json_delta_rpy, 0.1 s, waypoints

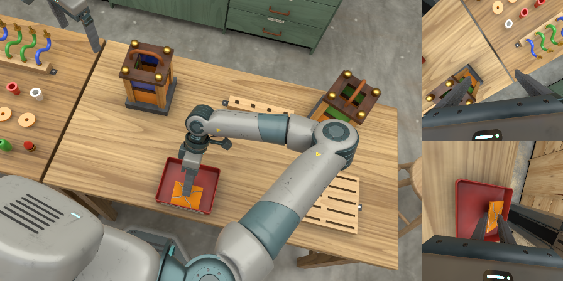R 343 -140 42, -51 0 -86, -86 1 51, 28. L 666 278 250, 0 0 -100, 43 90 0, 128. Base. Camera 74 -196 1053, 41 2 -91, 22 -97 8

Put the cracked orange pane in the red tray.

{"right": {"position": {"x": 19.4, "y": -0.3, "z": -3.7}, "rotation": {"roll": -0.2, "pitch": -0.6, "yaw": -0.5}}, "left": {"position": {"x": -0.2, "y": 0.1, "z": 0.1}, "rotation": {"roll": 0.0, "pitch": 0.3, "yaw": 0.2}}, "base": {"forward": 0.1, "left": -0.3, "turn_left": 0.0}}
